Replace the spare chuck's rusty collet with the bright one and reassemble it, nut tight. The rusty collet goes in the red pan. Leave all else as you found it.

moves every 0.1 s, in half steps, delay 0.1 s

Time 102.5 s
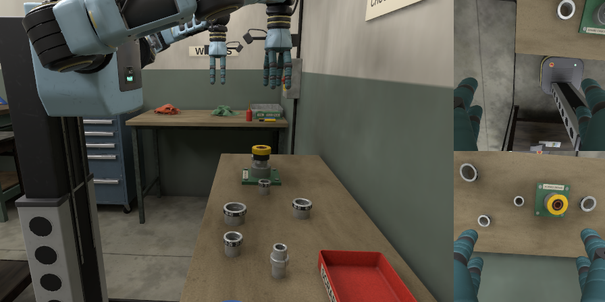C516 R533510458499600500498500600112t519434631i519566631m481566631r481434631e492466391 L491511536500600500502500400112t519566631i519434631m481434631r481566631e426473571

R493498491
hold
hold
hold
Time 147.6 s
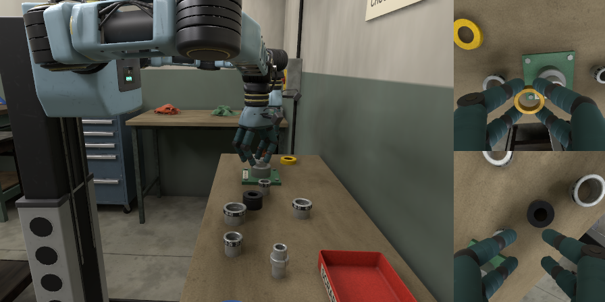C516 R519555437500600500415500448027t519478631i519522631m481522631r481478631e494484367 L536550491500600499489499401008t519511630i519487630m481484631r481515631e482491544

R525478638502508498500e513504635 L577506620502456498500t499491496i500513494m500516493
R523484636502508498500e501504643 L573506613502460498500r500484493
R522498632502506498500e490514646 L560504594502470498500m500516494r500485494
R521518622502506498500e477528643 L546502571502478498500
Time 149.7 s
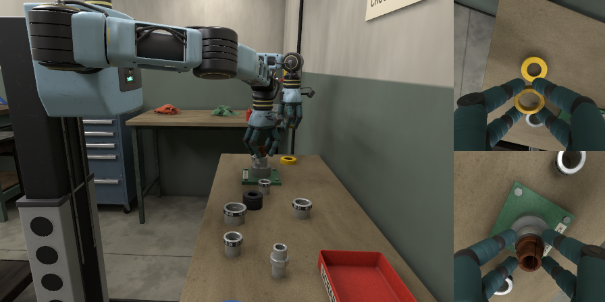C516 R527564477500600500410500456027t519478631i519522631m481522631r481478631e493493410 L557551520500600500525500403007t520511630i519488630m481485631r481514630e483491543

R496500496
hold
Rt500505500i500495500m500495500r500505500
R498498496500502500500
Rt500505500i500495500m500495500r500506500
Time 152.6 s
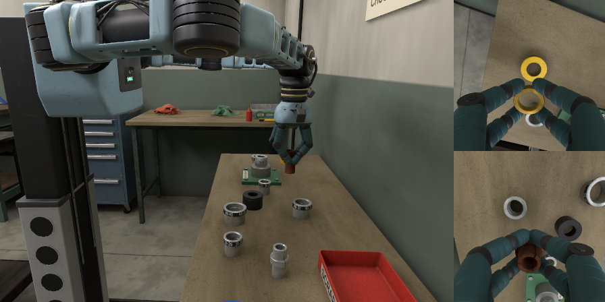C516 R539552419500600500400500504000t520494630i519506630m481512631r481486631e492483362 L556551520500600500525500403007t519511630i519487630m481485630r481514630e483491543

R527504360498536500500 Li502512495m502516493r502485493
R527504360498536500500 Li502512495m502516493r502485493
R527504360500534500500 Li502512495m502516493r502485493
R525504360500532500500 Li502512495m502516493r502485493
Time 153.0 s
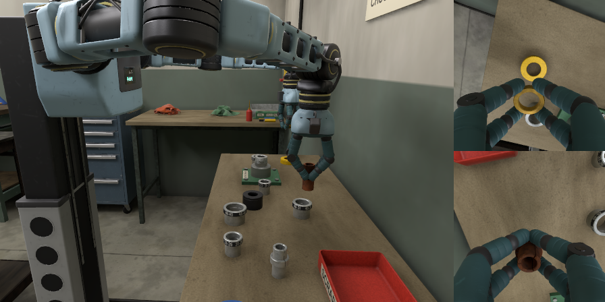C516 R543553396500600500403500524000t520494630i519506630m481512631r481486631e485484349 L556551520500600500525500403007t519511630i519487630m481485630r481514630e483491543

R525504360498530500500e470502463 Li502512495m502516493r502485493
R525504360498528500500 Li502512495m502516493r502485493
R527504362498524500500 Li502512495m502516493r502485493
R526508364498522500500 Li502512495m502516493r502485493
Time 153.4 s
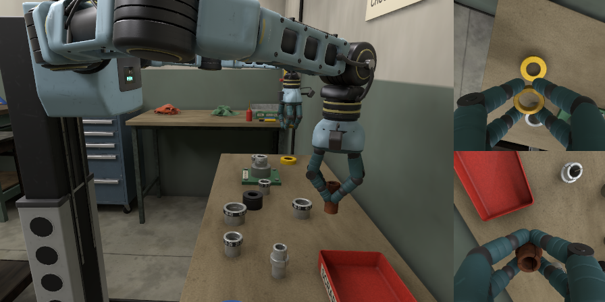C516 R548554372499600500409499541000t520494630i519506630m481512631r481486631e480485342 L556551520500600500525500403007t519511630i519487630m481485630r481514630e483491543

R526516366498518498500 Li502512495m502516493r502485493
R520526387498514498500 Li502512495m502516493r502485493
R513536418500510498500 Li502512495m502516493r502485493
R507534455 Li502512495m502516493r502485493
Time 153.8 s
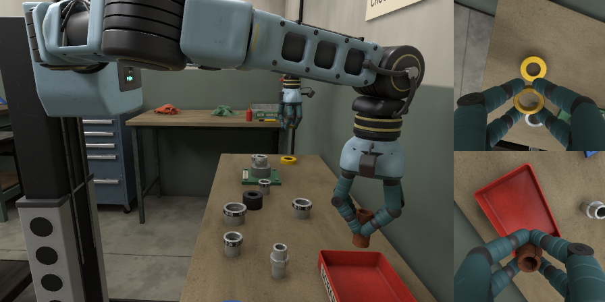C516 R552557351499600500413499550000t520494630i519506630m481512631r481486631e478487339 L556551520500600500525500403007t519511630i519487630m481485630r481514630e483491543

R502522482 Lt498492497i502512495m502516493r502485493
Li502512495m502516493r502485493
Li502512495m502516493r502485493
Li502512495m502516493r502485493
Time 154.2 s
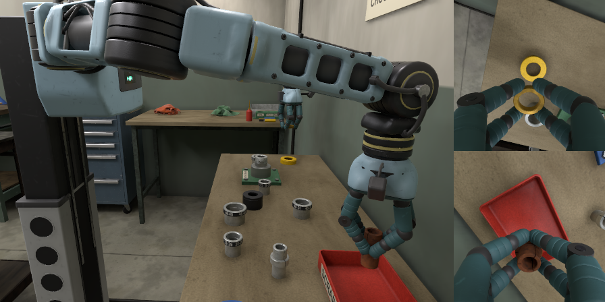C516 R553561347500600500414499551000t520494630i519506630m481512631r481486631e478490340 L557551520500600500525500403008t519511630i519487630m481485630r481514630e483491543

Li502512495m502516493r502485493
R498498500 Li502512495m502516493r502485493
Li502512495m502516493r502485493
R498508500 Li502512495m502516493r502485493
R496524500e509508509 Li502512495m502516493r502485493
R496544498e511516513 Li502512495m502516493r502485493
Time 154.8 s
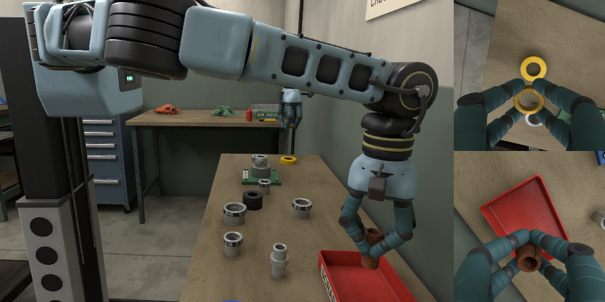C516 R553561347500600500414500551000t520494630i519506630m481512631r481486631e478490340 L556551520500600500525500403008t519511630i519487630m481485630r481514630e483491543

R496562498e512524517 Li502512495m502516493r502485493
R498564500e514528521 Li502512495m502516493r502485493
R496554500 Li502512495m502516493r502485493
R496534502 Li502512495m502516493r502485493
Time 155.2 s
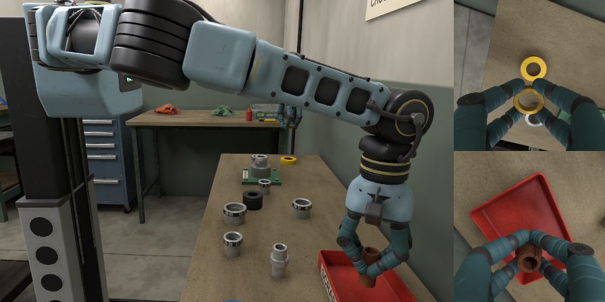C516 R553570347500600500414499551000t520494630i519506630m481512631r481486631e480493342 L556551520500600500525500403008t519511630i519487630m481485630r481514630e483491543

R496516500 Li503512495m502516493r502485493
Li503512495m502516493r502485493
Li503512495m502516493r502485493
Li503512495m502516493r502485493
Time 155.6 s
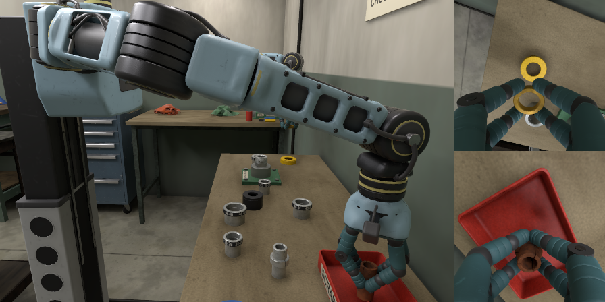C516 R553575347500600500414500551000t520494630i519506630m481512631r481486631e480495343 L556551520500600500525500403008t519511630i519487630m481485630r481514630e483491543

Li503512495m503516493r502485493
Li503512495m503516493r503485493
Li503512495m503516493r503485494
R496496504 Li503512495m503516493r503485494
Li503512495m503516493r503485493
R496496504 Li503512495m503516493r503485493
Li503512495m503516493r503485493
R496498502 Li503512495m503516493r503485493
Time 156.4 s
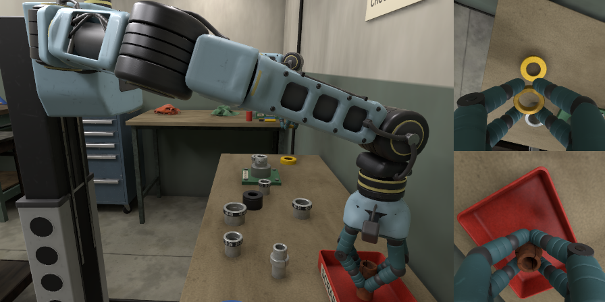C516 R553575347500600500414500551000t520494630i519506630m481512631r481486631e480495343 L556551520500600500525500403008t519511630i519487630m481485630r481514630e483491543

Li503512495m503516493r503485493
Li503512495m503516493r503485493
Rm500487495 Li503512495m503516493r503485493
Rt499501499i500495497m500491496r500509496 Li503512496m503516493r503485494
Rt499492501i500506500m500501499r500500499 Li503512496m503516493r503485494
Rt499486501i500514501m500508500r500493500 Li503512495m503516493r503485494
Rt499485501i500516501m500509500r500492500 Li503512495m503516493r503485494
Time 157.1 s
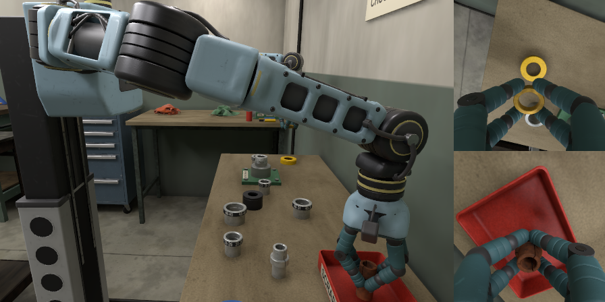C516 R553575347500600500414500551000t519492630i519507629m481513631r481485631e480495343 L556551520500600500525500403008t519511630i519487630m481485630r481514630e483491543

Ri500514501m500509500r500492500 Li503512495m503516493r503485494
R496498500500498500500t500496500i500506500m500504500r500496500 Li503512495m503516493r503485494
R496486500500496500500i500501500r500499500 Li503512495m503516493r503485493
R496470500500492500500t500501500 Li503512495m503516493r503485493
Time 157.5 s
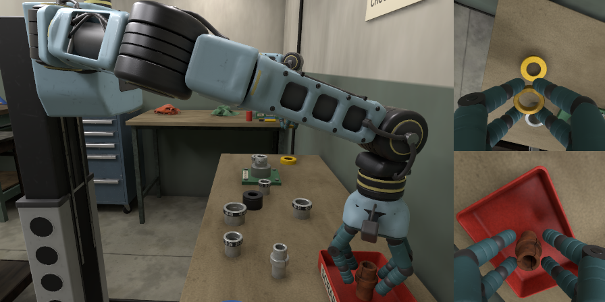C516 R553575347500600500414500551030t518477631i519523631m481522631r481477631e480495343 L556551520500600500525500403008t519511630i519487630m481485630r481514630e483491543

R494442503500486500500 Li503512495m503516493r503485494
R487418505500482500500 Li503512495m503516493r503485494
R458418519500474500500 Li503512495m503516493r503485494
R427430532498470500500e446462445 Li503512495m503516493r503485494
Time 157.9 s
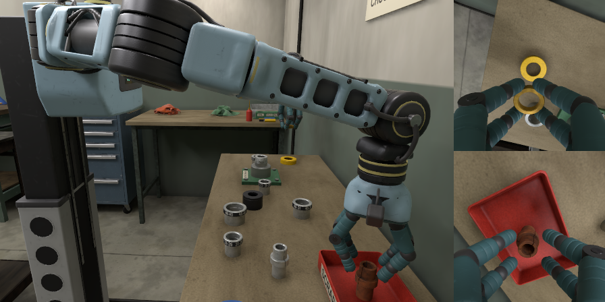C516 R553568348500600500411500545028t518478631i519522631m481522631r481478631e478492340 L557551520500600500525500403008t519511630i519487630m481485630r481514630e483491543

R398452543500468500500e431470439 Li503512495m503516493r503485494e504500496
R385472551500468502500 Li503512495m503516493r503485494
R381492551500470502500 Li503512495m503516493r503485494
R387508550500472502500 Li503512495m503516493r503485494
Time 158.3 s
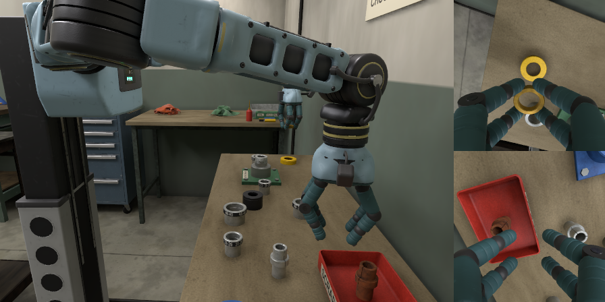C516 R539558354501600499404501529028t518478631i519522631m481522631r481478631e467487331 L556551520500600500525500403008t519511630i519487630m481485630r481514630e483491543

R412522540502478502500 Li503512495m503516493r503485494
R439532527502484502500 Li503513494m503516493r503485493
R467528514502490502500 Li503513494m503516493r503485493
Li503512495m503516493r503485494
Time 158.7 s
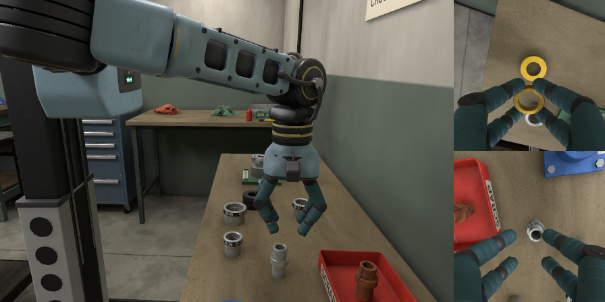C516 R524561360501600499401501516028t518478631i519522631m481522631r481478631e458488325 L556551520500600500525500403008t519511630i519487630m481485630r481514630e483491543

R494506503500498502500 Li503512495m503516493r503485494
Li503512495m503516493r503485494
Li503512495m503516493r503485493
Li503512495m503516493r503485493
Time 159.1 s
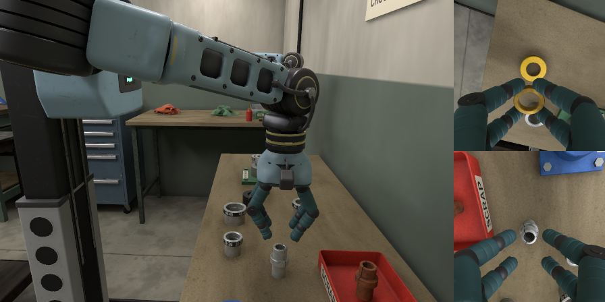C516 R522563361500600500401500513028t518478631i519522631m481522631r481478631e457488325 L556551520500600500525500403007t519511630i519487630m481485630r481514630e483491543

R498506500 Li503512495m503516493r503485493
R498522498 Li503512495m503516493r503485494
R498540498 Li503512495m503516493r503485494
R498558498 Li503512495m503516493r503485494
R498562500 Li503512495m503516493r503485493
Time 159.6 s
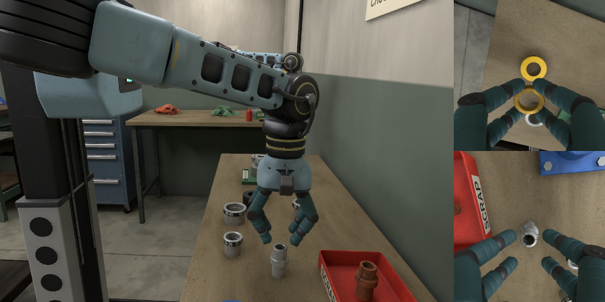C516 R522566361499600499401500513028t518478631i519522631m481522631r481478631e458489325 L556551520500600500525500403007t519511630i519487630m481485630r481514630e483491543

R496552500 Li503512495m503516493r503485493
R496536500 Li503512495m503516493r503485493
Li503512495m503516493r503485494
Li503512495m503516493r503485494
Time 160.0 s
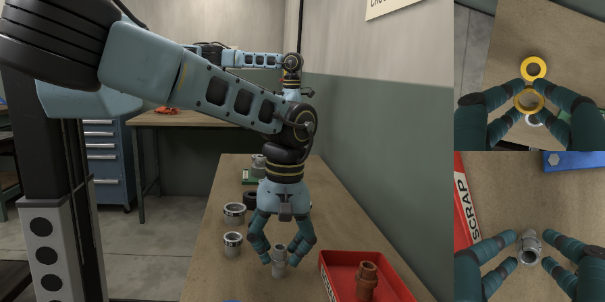C516 R522575361499600500401499513028t518478631i519522631m481522631r481478631e460491326 L556551520500600500525500403007t519511630i519487630m481485630r481514630e483491543

Li503512495m503516493r503485494
Li503512495m503516493r503485493
Li503512495m503516493r503485493
Rt500504500i500496500m500496500r500504500 Li503512495m503516493r503485493
Li503512495m503516493r503485494
R500498500500502500500t500504500m500496500r500504500 Li503512495m503516493r503485494
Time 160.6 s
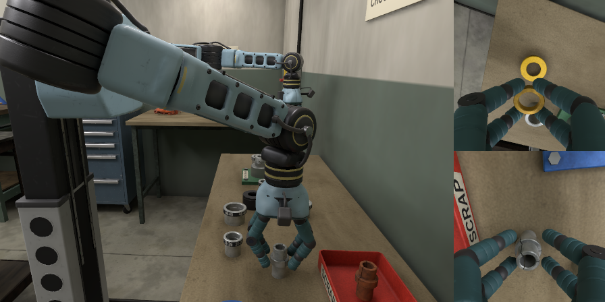C516 R522576361500600500401500513026t518479631i519522631m481522631r481478631e460492326 L556551520500600500525500403007t519511630i519487630m481485630r481514630e483491543

Rt500504500i500496500m500496500r500504500 Li503512495m503516493r503485494
Rt500504500m500496500r500504500 Li503512495m503516493r503485493
R498500500t500504500i500496500m500496500r500504500 Li503512495m503516493r503485493
Rt500504500i500496500m500496500r500504500 Li503512495m503516493r503485493
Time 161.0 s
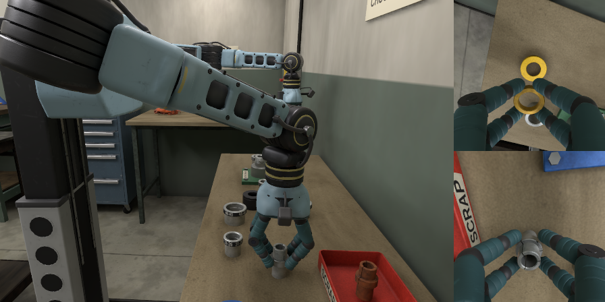C516 R522576361499600500401500514016t518485631i519517631m481517631r481483631e460492326 L556551520500600500525500403007t519511630i519487630m481485630r481514630e483491543

Rt500504500m500496500r500504500 Li503512495m503516493r503485494
R496498500500498500500t500504500i500496500m500501500r500504500 Li503512495m503516493r503485494
Rt500505500r500499500e506494503 Li503512495m503516493r503485494
R498496500t500505500i500501500 Li503512494m503516493r503485493
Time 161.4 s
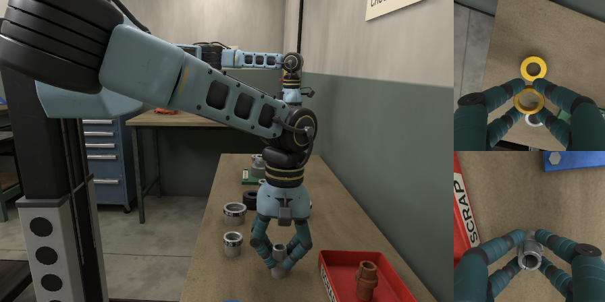C516 R522576361499600500401500514009t518488631i519513631m481514631r481487631e460492326 L556551520500600500525500403007t519511630i519487630m481485630r481514630e483491543

R498486500500498500500t500506500 Li503512495m503516493r503485493
R498470500t500502499i500498499m500498499r500503499 Li503512495m503516493r503485493
R498438500500494498500t500504498i500492498m500492498r500508498 Li503512495m503516493r503485494
R498410504500492498500t500506496i500487495m500487495r500513495 Li503513495m503516493r503485494
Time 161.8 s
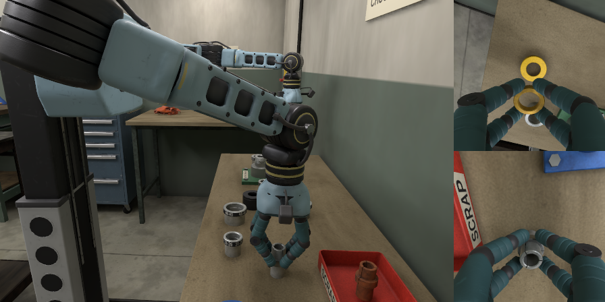C516 R522575361499600500401499513004t519493631i519514631m481516631r481486631e460491326 L557551520500600500525500403008t519511630i519487630m481485630r481514630e483491543

R497398526500488500500t500507497i500488496m500488496r500512496 Li503513495m503516493r503485494
R498402557500488500500t500501501i500500502m500501502r500499502 Li503513495m503516493r503485493
R500426593500484502500i500499502m500501503r500499503 Li503513494m503516493r503485493
R503452620500482502500i500498501m500500502r500500502e564482537 Li503513494m503516493r503485493
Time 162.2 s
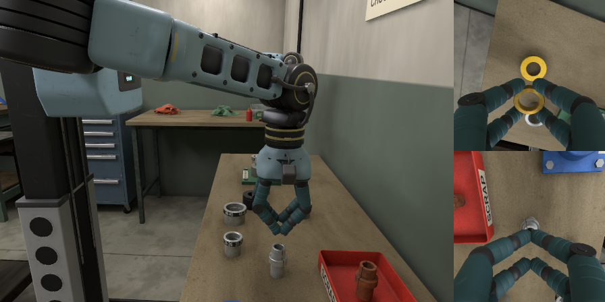C516 R522560364500600500400500507000t519495630i519508630m481508629r481494629e458487325 L556551520500600500525500403008t519511630i519487630m481485630r481514630e483491543

R505474636500480500500t500501500i500495500m500497501r500503501e580482552 Li503513495m503516493r503485494
R502486629500482500500m500496500e576484554 Li503512495m503516493r503485494
R499494587500488500500i500497499m500499500r500501500 Li503512495m503516493r503485494
R497496543t500505498i500493497m500495497r500506497 Li503513494m503516493r503485493
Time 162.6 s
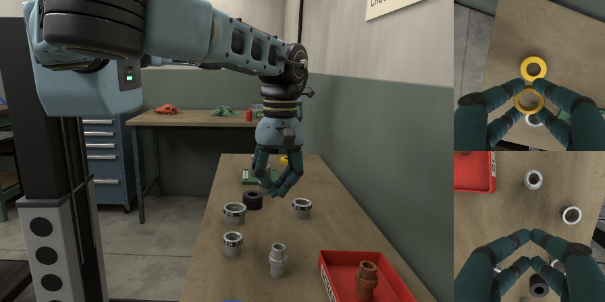C516 R523553384500600499400500497000t519494632i519508632m481508631r481494632e469484332 L557551520500600500525500403008t519511630i519487630m481485630r481514630e483491543

Li503513494m503516493r503485493
Rm500495498 Li503513494m503516493r503485493
Li503512495m503516493r503485494
Li504512495m503516493r503485494
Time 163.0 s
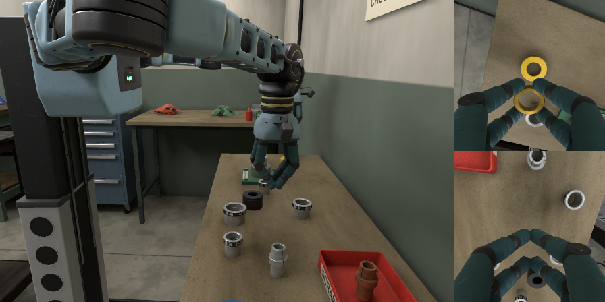C516 R523553390500600499400500494000t519495631i519507632m481508631r481495631e472484334 L556551520500600500525500403007t519511630i519488630m481485630r481514630e483491543

R498500498t500503498i500495497m500496498r500504498 Li504513495m503516493r503485494
R498502482500504500500t500497499i500501498m500501499r500498499 Li504513494m503516493r503485493
R497508458500508500500t500486500i500512499m500511500r500487500 Li504513494m503516493r503484493
R496514424500516500500t500480500i500519500m500518500r500480500 Li504513494m504516493r503484493
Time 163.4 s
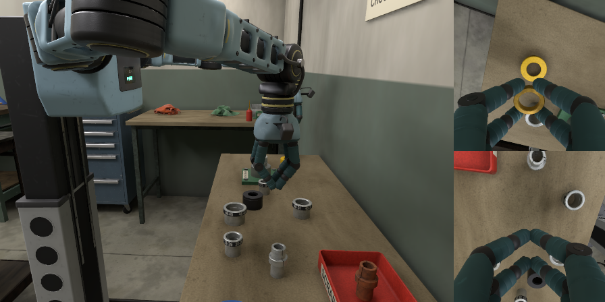C516 R523553389500600499400500495000t519494631i519507631m481508631r481494631e472484334 L556551520500600500525500403007t519511630i519487630m481485630r481514630e483491543

R497522394500522500500t500483500 Li504512494m504516493r503485493
R497524376500526500500m500510500r500489500 Li504512495m504516493r504485494
R496526372500526500500t500497500i500504500 Li504512495m504516493r504485493
R496522392498522500500 Li504513495m504516493r504485493
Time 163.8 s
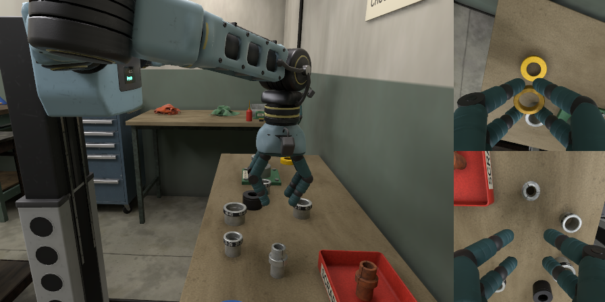C516 R523556374499600500400500505034t519474631i519525631m481524631r481476631e464486328 L556551520500600500525500403007t519511630i519487630m481485630r481514630e483491543

R495516418498516500500 Li504513495m504516493r504485493
R497510452498510500500 Li504513495m504516493r504485494
Li504513495m504516493r504485494
Li504513495m504516493r504485494
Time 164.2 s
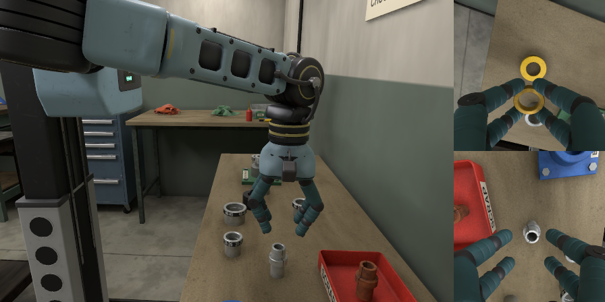C516 R523560359499600500401499516036t519474631i519526631m481526631r481474631e456488324 L556551520500600500525500403008t519511630i519487630m481485630r481514630e483491543

R498498500 Li504513494m504516493r504485493
Li504513494m504516493r504485493
Li504513494m504516493r504485493
R495508507t500502500i500497500m500498500r500502500 Li504513494m504516493r504485493
R492524517t500505499i500492499m500493499r500508499 Li504513495m504516493r504485494
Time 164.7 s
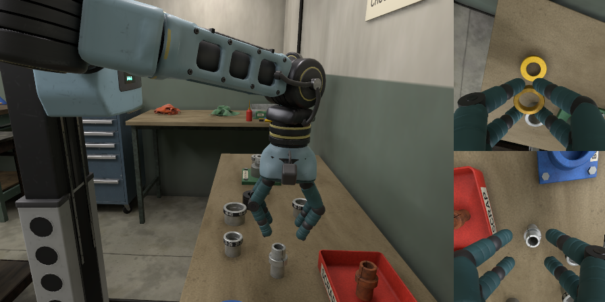C516 R523560358499600500401499517036t519474631i519526631m481526631r481474631e456488324 L556551520500600500525500403007t519511630i519488630m481485630r481514630e483491543

R490550521t500501500i500498500m500498500r500502500e519506508 Li504513495m504516493r504485494
R492574519t500505499i500494498m500493498r500507498e523510512 Li504513494m504516493r504485493
R493580511t500501500i500498500m500498500r500502500 Li504513494m504516493r504485493
R495568507t500504499i500493498m500494498r500507498 Li504513494m504516493r504485493
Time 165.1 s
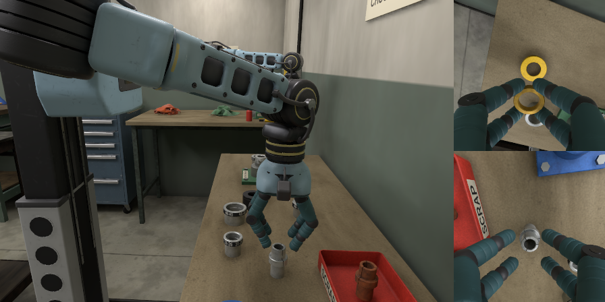C516 R522569361499600499401499517026t519478630i519520630m481521630r481480630e458489325 L556551520500600500525500403007t519511630i519487630m481485630r481514630e483491543

R496544502500500498500t500499501i500502501m500502501r500497501 Li504513494m504516493r504485493
Rt500499501 Li504513494m504516493r504485493
R498506500 Li504513495m504516493r504485494
Rr500498501 Li504513495m504516493r504485494
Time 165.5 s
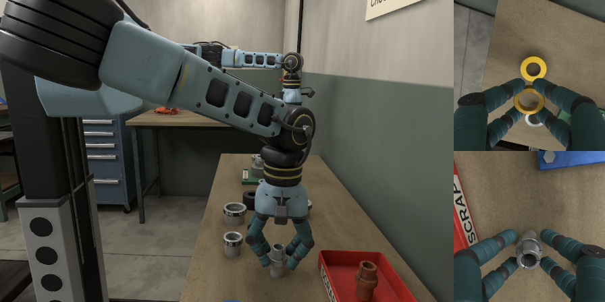C516 R522576361499600499401500517026t519478631i519520631m481521630r481479631e460491326 L556551520500600500525500403007t519511630i519488630m481485630r481514630e483491543

Li504513494m504516493r504485493
Ri500501500 Li504513494m504516493r504485493
Rt500505500i500495500m500496500r500505500 Li504513494m504516493r504485493
R498500500500502500500i500495500 Li504513494m504516493r504485493
R498502498t500506500m500496500r500505500 Li504513494m504516493r504485493
Rt500506500i500495500m500496500r500505500 Li504513494m504516493r504485494
